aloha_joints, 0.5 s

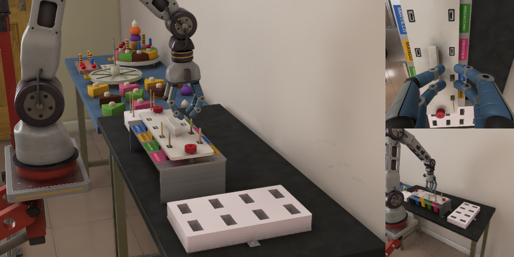R joints 4 7 128 0 43 -4, 670 -27 173, 3 0 -100, 100 0 3, 16, tips 18 -16 146, 18 16 147, -18 16 146, -18 -16 147. Torso joints 413. Camera 222 -1509 698, 28 89 -35, 95 -31 -1
[0.072, 0.119, 2.243, 0.005, 0.752, -0.072, 0.12, 0.018, -0.016, 0.146, 0.018, 0.016, 0.147, -0.018, 0.016, 0.146, -0.018, -0.016, 0.147, 0.413]

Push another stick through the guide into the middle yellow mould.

[-0.255, 0.090, 2.267, 0.004, 0.762, 0.256, 0.12, 0.018, -0.016, 0.147, 0.018, 0.016, 0.147, -0.018, 0.015, 0.146, -0.018, -0.016, 0.146, 0.413]
